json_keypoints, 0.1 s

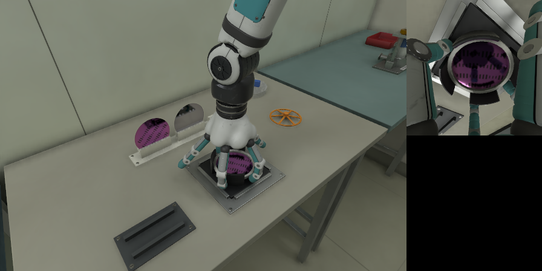R 515 161 32, 0 0 -100, -97 26 0, 102, tips 0 -62 147, 104 -34 137, 36 49 147, -32 45 147, -105 -34 136. Base. Camera 199 421 440, 67 -41 -62, -54 -84 -4
{"arm": {"points": [515.2, 161.5, 151.5, 574.5, 145.7, 31.7, 456.4, 177.3, 31.4], "thumb": [0.0, -61.7, 147.0], "index": [104.4, -33.7, 136.6], "middle": [35.6, 49.2, 147.0], "ring": [-32.2, 44.5, 146.6], "little": [-105.0, -34.1, 136.2]}, "base": [0.0, 0.0, 0.000]}

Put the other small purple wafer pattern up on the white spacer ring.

{"arm": {"points": [515.2, 161.5, 151.6, 579.7, 144.3, 31.8, 451.2, 178.7, 31.5], "thumb": [0.0, -64.7, 147.0], "index": [109.4, -35.7, 132.6], "middle": [38.2, 52.6, 147.0], "ring": [-38.2, 52.5, 146.6], "little": [-111.0, -36.1, 131.2]}}
